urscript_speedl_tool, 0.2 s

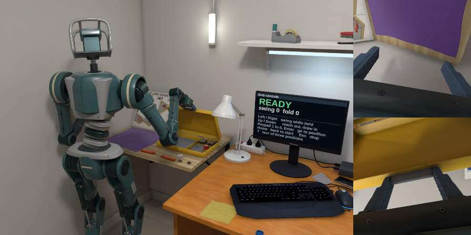R 73 551 1909, 43 63 64, -83 0 56, 70. L -500 667 2015, 27 82 50, -64 54 -55, 110. Base. Camera 813, -1 31 95, 100 2 0

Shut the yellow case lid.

speedl(in_tool([0.193, 0.006, -0.083, 0.00, -0.14, 0.01]), a=5) # right
rq_move(104) # right
speedl(in_tool([0.000, 0.000, 0.000, 0.00, 0.00, 0.00]), a=5) # left
rq_move(0) # left
set_base([0.000, 0.000, 0.00])
